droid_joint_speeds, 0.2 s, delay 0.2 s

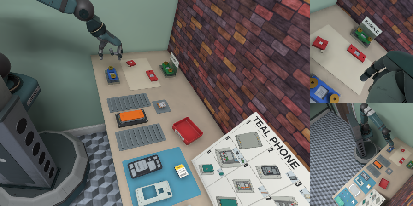R joints 71 -3 119 32 0, 218 -422 151, -3 9 -100, 31 -94 -9, 45, tips 15 6 124, 15 88 125, 6 44 74. Torso joints 470. Base. Camera -521 -572 665, 68 -9 -72, 3 -99 15

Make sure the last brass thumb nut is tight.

done
